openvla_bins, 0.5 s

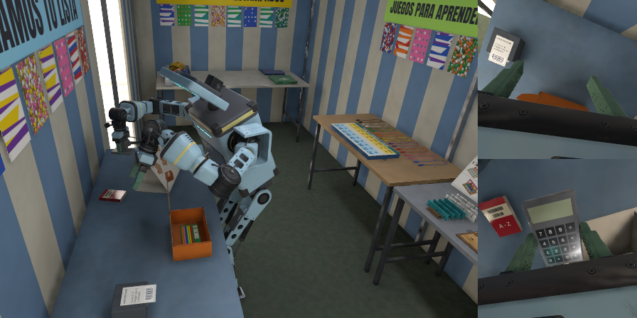R -645 -51 1883, -3 89 46, 14 -45 88, 65. L -384 77 1244, -42 88 20, -36 -37 85, 98. Base. Camera 1041, 4 -89 -46

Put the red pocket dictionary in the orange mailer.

128 128 128 128 128 128 131 128 128 128 128 128 128 228 121 95 66
